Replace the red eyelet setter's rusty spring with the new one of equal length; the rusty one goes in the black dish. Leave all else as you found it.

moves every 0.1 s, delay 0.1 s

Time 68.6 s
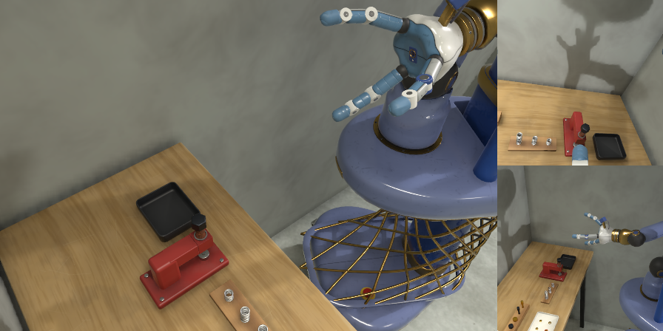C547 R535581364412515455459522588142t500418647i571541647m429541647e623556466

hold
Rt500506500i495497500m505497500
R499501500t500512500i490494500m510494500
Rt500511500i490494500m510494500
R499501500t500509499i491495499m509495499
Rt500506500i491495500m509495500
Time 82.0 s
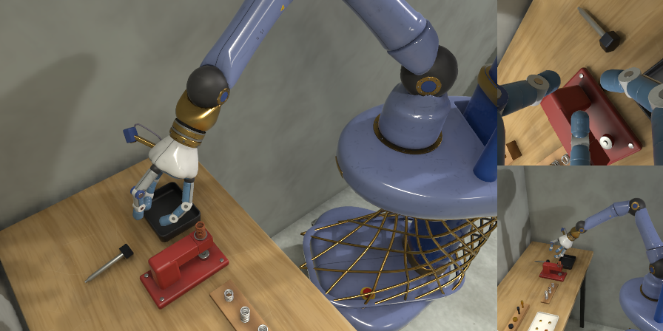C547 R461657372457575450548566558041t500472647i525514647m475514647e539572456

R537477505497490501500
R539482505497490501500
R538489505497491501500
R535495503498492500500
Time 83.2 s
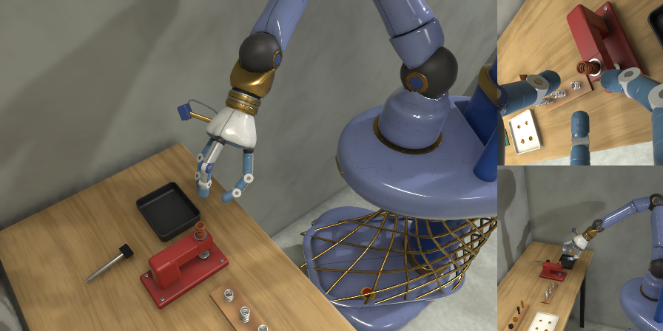C547 R486649376466571438534571562041t500472647i525514647m475514647e550569474

R494509490
R492514486
R492516484
R492514485
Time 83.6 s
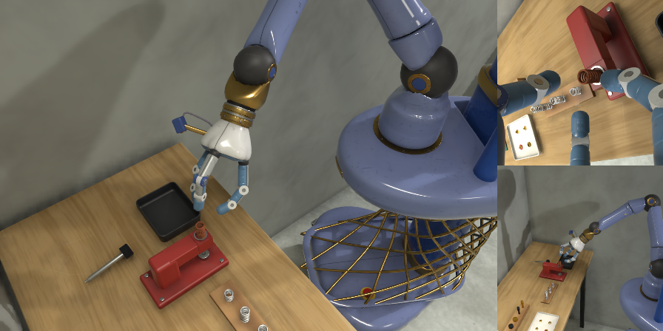C547 R483654370467571438534571562041t500472647i525514647m475514647e545570467

R493513488
R494511490
R496509491
R497504495
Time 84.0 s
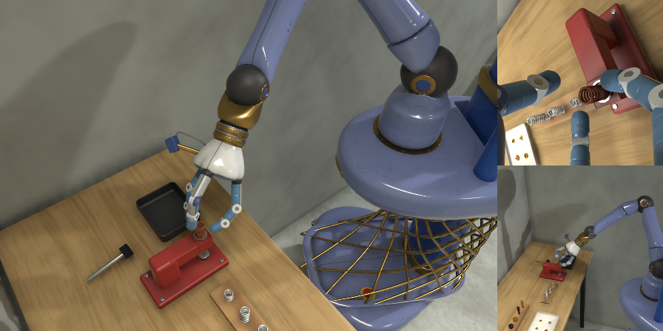C547 R480659365467571438534570562041t500472647i525514647m475514647e541572461

R499501499
hold
hold
Ri496498501m503498501
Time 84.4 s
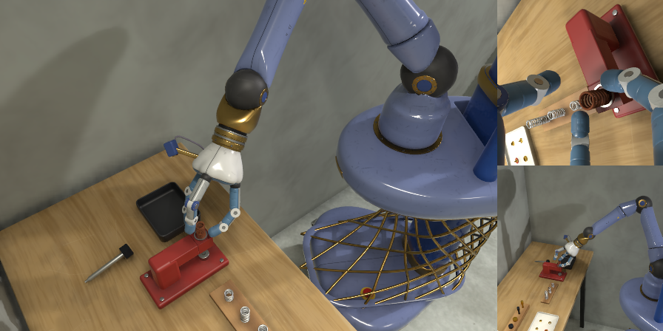C547 R480660365466571438534570562041t500472647i525514647m475514647e540572460

Ri497498501
Ri497498501
Ri497498501m503498501
Ri497498501m503498501
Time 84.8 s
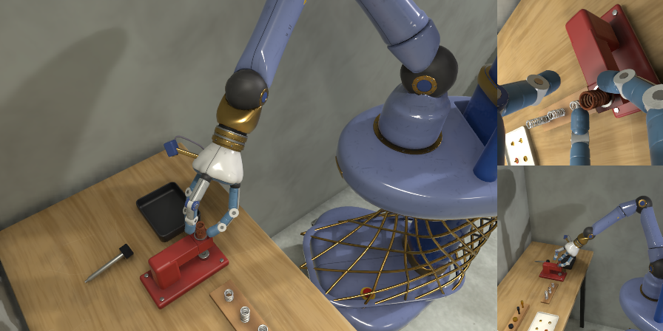C547 R480660365466571438534570562036t500472647i522512648m478513648e540572460

Ri496498500m503498500
Ri495497499m505497499
Ri495497499m505497499
Ri495497499m505497499
